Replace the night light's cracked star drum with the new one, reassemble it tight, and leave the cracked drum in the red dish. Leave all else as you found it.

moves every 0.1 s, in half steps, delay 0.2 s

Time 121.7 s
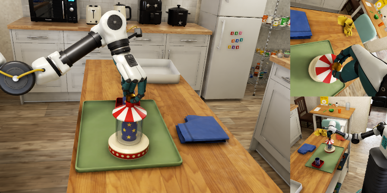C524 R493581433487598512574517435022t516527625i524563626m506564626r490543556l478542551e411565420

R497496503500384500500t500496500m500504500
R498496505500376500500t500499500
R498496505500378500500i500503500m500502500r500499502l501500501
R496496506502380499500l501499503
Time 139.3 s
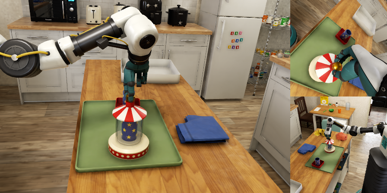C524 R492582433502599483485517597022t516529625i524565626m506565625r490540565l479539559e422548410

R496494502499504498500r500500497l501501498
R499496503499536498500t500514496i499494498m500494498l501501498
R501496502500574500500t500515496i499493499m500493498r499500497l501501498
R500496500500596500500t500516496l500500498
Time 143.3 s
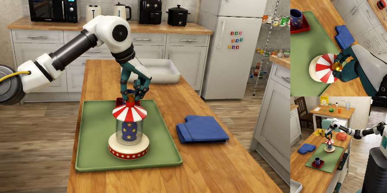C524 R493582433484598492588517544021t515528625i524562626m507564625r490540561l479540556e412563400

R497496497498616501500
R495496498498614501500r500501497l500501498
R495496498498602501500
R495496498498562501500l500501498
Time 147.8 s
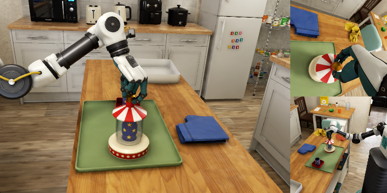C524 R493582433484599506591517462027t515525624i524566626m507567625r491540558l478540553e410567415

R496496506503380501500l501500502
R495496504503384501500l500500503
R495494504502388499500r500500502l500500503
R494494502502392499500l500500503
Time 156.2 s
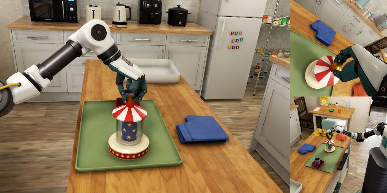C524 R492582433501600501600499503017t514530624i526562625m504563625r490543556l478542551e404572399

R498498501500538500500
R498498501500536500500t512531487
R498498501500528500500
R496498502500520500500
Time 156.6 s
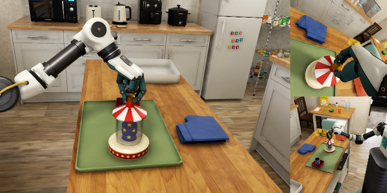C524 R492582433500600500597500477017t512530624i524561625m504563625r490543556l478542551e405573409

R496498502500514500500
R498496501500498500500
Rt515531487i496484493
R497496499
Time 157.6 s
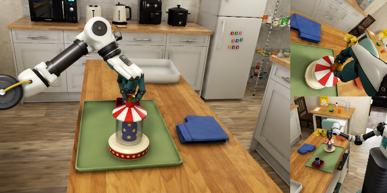C524 R492582433501600500594499466017t512530624i524561625m504563625r490543556l478542551e405573413

R496492502t500496500i500505500m499505500
R496490502t502489500i500513500m500513500r500498504l500498504
R496480500t503490500i499513500m502510500l500499503
R493468499t503496500i500506500m502504500r500498507l501498506
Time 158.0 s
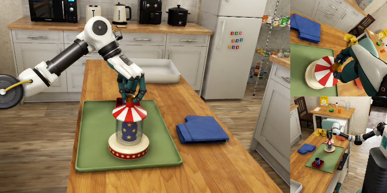C524 R493582433501600500594499465026t512526624i524565625m504567625r490543556l478542551e405573413

R481452497506506498500t502490500i500511500m502510500
R465444495515512494500t501486500i500514500m501514500l500500503
R441446488526522489500r500500502l500500502
R419454483532528484500r500500502l500500502
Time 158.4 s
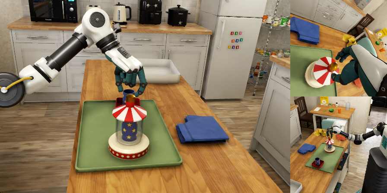C524 R490575433502600503593499463049t515515624i524579626m506579626r490541563l479540557e406572413

R414464482534530483500l501499502
R423472487530526485500r500500502
R445482493521520489500
R467490499512512493500
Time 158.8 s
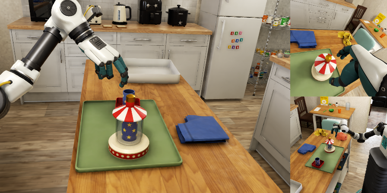C524 R476566430516596523584499445070t515504624i524589626m506589625r490541565l479539559e402574397

R484496503
hold
hold
hold
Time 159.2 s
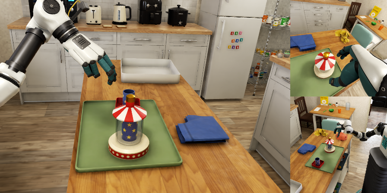C524 R470565430523593529579500439070t515504624i524589626m506589625r490541566l479539559e398574387

hold
R499496503
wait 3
R497496503502500499500
hold
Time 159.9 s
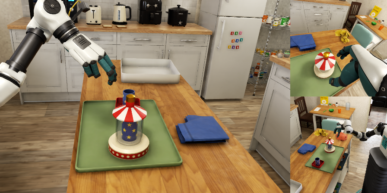C524 R470565430523593529579500439070t515504624i524589626m506589625r490541566l479539559e398574387

hold
hold
hold
hold
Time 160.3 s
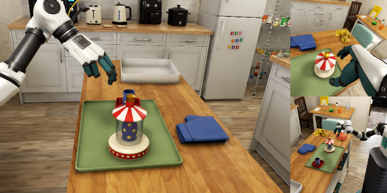C524 R470564430523593530579500439070t515504624i524589626m506589625r490541566l479539559e398574386

hold
hold
hold
hold
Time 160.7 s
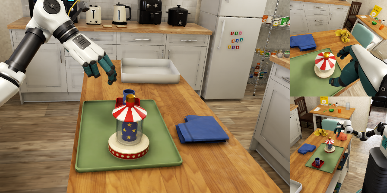C524 R470565430523593530579500439070t515504624i524589626m506589625r490541566l479539559e398574386

done
